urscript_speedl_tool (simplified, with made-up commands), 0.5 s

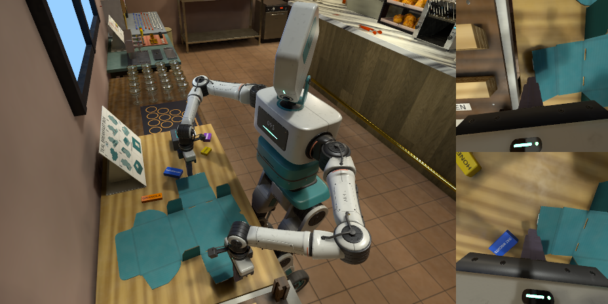R -190 951 983, 0 100 1, 40 1 -92, 0. L 36 950 457, 0 100 -1, -40 1 92, 0. Base. Camera 1008, 0 64 77, 100 0 0

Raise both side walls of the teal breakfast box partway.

right: speedl(in_tool([0.000, -0.018, 0.082, 0.00, 0.00, 0.00]), a=5)
right: rq_move(255)
left: speedl(in_tool([0.000, -0.019, 0.082, 0.00, 0.00, 0.00]), a=5)
left: rq_move(255)
set_base([0.000, 0.000, 0.000])
